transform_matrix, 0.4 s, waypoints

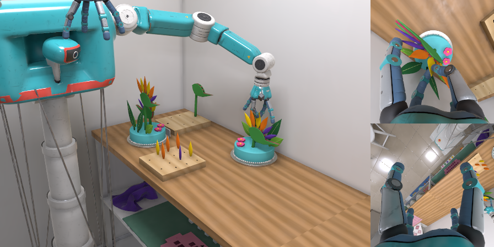R 419 21 604, 0 0 -100, 0 100 0, 126, tips 0 -73 123, 72 0 123, 0 72 123, -72 0 123. L 327 710 208, -4 1 -100, 1 -100 -1, 0, tips 0 7 123, 75 0 122, 0 -7 123, -81 0 120. Base. Camera 1336 -329 738, -77 52 -37, 56 83 -1
right matrix: -1.000 0.000 -0.001 0.419 0.000 1.000 0.000 0.021 0.001 0.000 -1.000 0.604; gripper: 0.126; thumb: 0.000 -0.073 0.123; index: 0.072 0.000 0.123; middle: 0.000 0.072 0.123; ring: -0.072 0.000 0.123
left matrix: 0.999 0.010 -0.038 0.327 0.010 -1.000 0.006 0.710 -0.038 -0.007 -0.999 0.208; gripper: 0.000; thumb: 0.000 0.007 0.123; index: 0.075 0.000 0.122; middle: 0.000 -0.007 0.123; ring: -0.081 0.000 0.120
base: 0.000 0.000 0.000

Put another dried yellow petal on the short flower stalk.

left matrix: 0.999 0.010 -0.038 0.327 0.010 -1.000 0.006 0.710 -0.038 -0.007 -0.999 0.214; gripper: 0.022; thumb: 0.000 0.020 0.123; index: 0.084 0.000 0.117; middle: 0.000 -0.020 0.123; ring: -0.088 0.000 0.115
